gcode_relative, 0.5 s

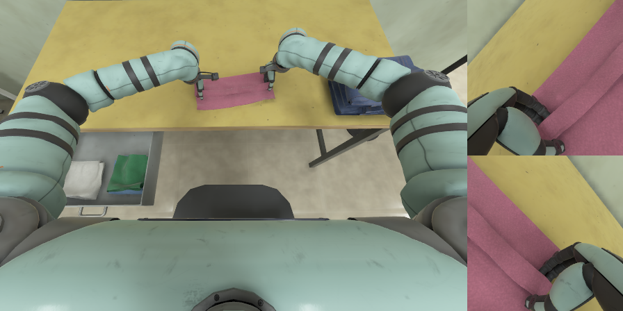R 597 -140 818, -20 -2 -98, 97 14 -20, 29, tips 13 18 104, 18 61 105, 4 58 105. L 555 126 818, -20 -3 -98, -97 -14 20, 29, tips 12 -19 104, 18 -61 105, 3 -59 105. Base. Head 0 63. Camera 128 0 1323, 32 0 -95, 0 -100 0

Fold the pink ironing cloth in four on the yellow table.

T1 G91 G1 X-14.5 Y-2.7 Z1.7 A-0.3 B1.9 C0.0 S27.4
T1 M100 (thumb) -0.2 1.2 -0.3
T1 M100 (index) -0.4 -1.4 0.0
T2 G91 G1 X-14.0 Y-1.2 Z1.3 A0.1 B1.8 C0.0 S28.3
T2 M100 (thumb) 0.0 -1.4 0.4
T2 M100 (index) 0.2 1.0 0.2
